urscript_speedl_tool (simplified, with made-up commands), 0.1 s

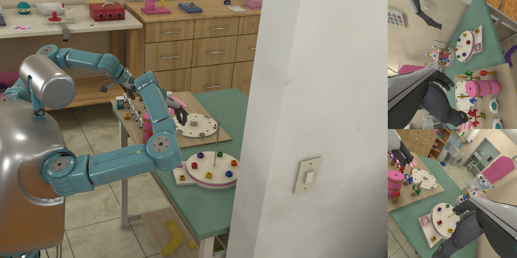R -34 843 1487, 0 100 0, 80 0 60, 96, tips 15 -12 123, 21 106 124, 4 106 125. L -152 872 1742, 17 83 54, -95 -1 31, 68, tips 15 -6 124, 21 -88 125, 4 -88 125. Base. Camera 1084, 4 50 87, 100 -7 0

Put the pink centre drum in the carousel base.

right: speedl(in_tool([0.000, 0.000, 0.000, 0.00, 0.00, 0.00]), a=5)
right: rq_move(0)
right: set_thumb([0.000, 0.000, 0.000])
right: set_index([0.000, 0.000, 0.000])
right: set_middle([0.000, 0.000, 0.000])
left: speedl(in_tool([0.069, -0.062, 0.105, 0.10, -0.22, 0.15]), a=5)
left: rq_move(74)
left: set_thumb([0.000, 0.000, 0.000])
left: set_index([0.000, 0.000, 0.000])
left: set_middle([0.000, 0.000, 0.000])
set_base([0.000, 0.000, 0.00])
